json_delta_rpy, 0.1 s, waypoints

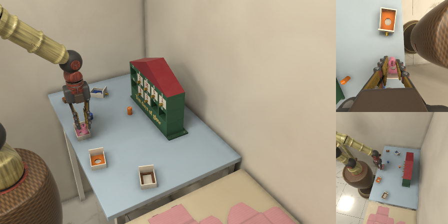R 365 -54 102, 0 -2 -100, -93 37 -1, 23. Base. Camera -149 -967 881, 61 54 -59, 67 -74 1

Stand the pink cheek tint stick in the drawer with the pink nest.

{"arm": {"position": {"x": 17.6, "y": 55.2, "z": -8.4}, "rotation": {"roll": 1.0, "pitch": -0.3, "yaw": -1.0}, "grip": 0.15}, "base": {"forward": 0.6, "left": 0.0, "turn_left": 0.0}}
